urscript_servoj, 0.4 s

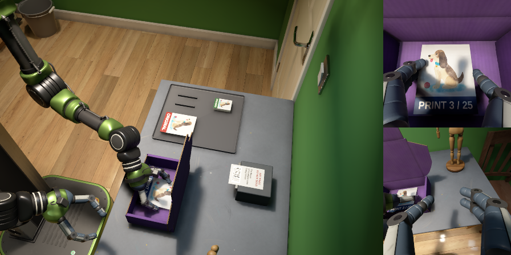R joints 9 -27 131 52 -62 55, 475 -197 176, 84 -6 -54, -7 -100 0, 48, tips 0 -33 145, 12 32 147, -12 32 147. L joints -21 6 87 33 -56 83, 594 0 23, 57 0 -82, -8 -100 -6, 91, tips 0 55 145, 12 -47 147, -12 -59 146. Torso joints 681. Base. Camera 801 -461 1062, -13 58 -80, 98 22 0
servoj([0.1613, -0.4732, 2.2869, 0.9055, -1.0852, 0.9652]) # right
rq_move(159) # right
set_thumb([0.000, -0.033, 0.145]) # right
set_index([0.012, 0.032, 0.147]) # right
set_middle([-0.012, 0.032, 0.147]) # right
servoj([-0.3696, 0.0975, 1.5161, 0.5810, -0.9701, 1.4453]) # left
rq_move(71) # left
set_thumb([0.000, 0.055, 0.145]) # left
set_index([0.012, -0.047, 0.147]) # left
set_middle([-0.012, -0.059, 0.146]) # left
set_torso([0.681])
set_base([0.000, 0.000, 0.0000])

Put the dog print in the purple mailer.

set_thumb([0.000, -0.034, 0.146]) # right
servoj([-0.3686, 0.0959, 1.5131, 0.5838, -0.9666, 1.4407]) # left
rq_move(98) # left
set_thumb([0.000, 0.048, 0.145]) # left
set_middle([-0.012, -0.047, 0.147]) # left
